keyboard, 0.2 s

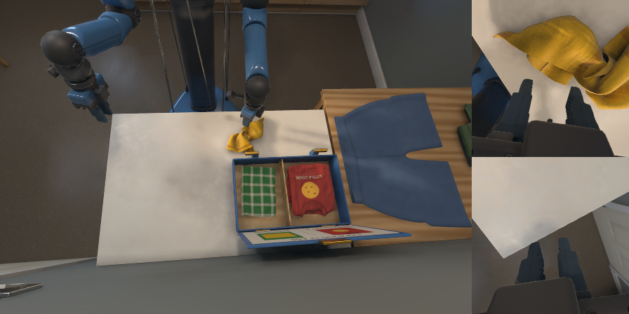R -353 675 350, 1 98 -21, -19 -20 -96, 20. L 117 879 457, 0 100 0, -50 0 -87, 40. Base. Camera 947, 7 95 31, 100 -7 0

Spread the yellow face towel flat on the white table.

L> d2 w1 q6
